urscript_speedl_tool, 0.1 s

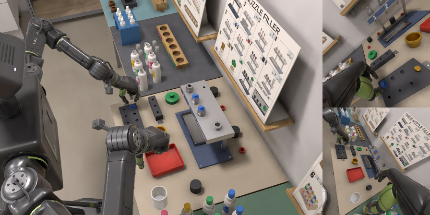R -75 834 578, 0 100 -1, 56 1 83, 72, tips 15 3 125, 24 90 126, 6 90 126, -10 40 66, -22 39 59. L -188 1095 1045, 0 100 0, -96 0 -28, 12, tips 15 -28 124, 15 -66 125, 7 -44 74, -10 -40 66, -21 -39 59. Base. Camera 1151, -4 74 67, 100 5 0

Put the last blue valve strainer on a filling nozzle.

speedl(in_tool([0.000, 0.000, 0.000, 0.00, 0.00, 0.00]), a=5) # right
rq_move(62) # right
set_thumb([0.000, 0.000, 0.000]) # right
set_index([0.000, 0.000, 0.000]) # right
set_middle([0.000, 0.000, 0.000]) # right
set_ring([0.000, 0.000, 0.000]) # right
set_little([0.000, 0.000, 0.000]) # right
speedl(in_tool([0.001, 0.000, 0.031, 0.00, 0.00, 0.00]), a=5) # left
rq_move(221) # left
set_thumb([0.000, 0.000, 0.000]) # left
set_index([0.000, 0.000, 0.000]) # left
set_middle([0.000, 0.000, 0.000]) # left
set_ring([0.000, 0.000, 0.000]) # left
set_little([0.000, 0.000, 0.000]) # left
set_base([0.000, 0.000, 0.00])
